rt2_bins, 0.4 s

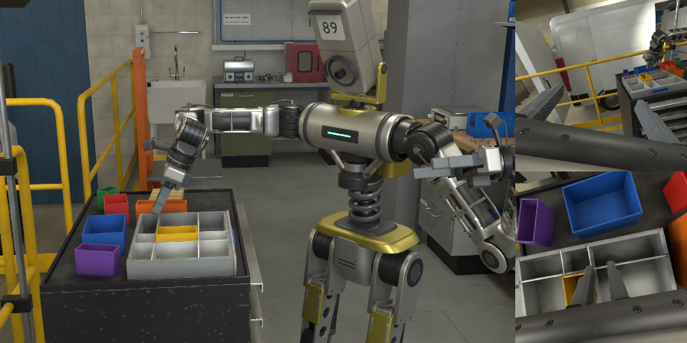R 512 -253 110, 35 -27 -90, -61 -79 0, 20. L 300 361 286, 75 -66 -7, -63 -66 -41, 110. Base. Camera 1313 911 586, -68 -68 -27, -71 70 0

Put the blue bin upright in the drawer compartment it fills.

0 154 53 123 122 122 134 209 128 128 128 128 128 128 0 128 128 128
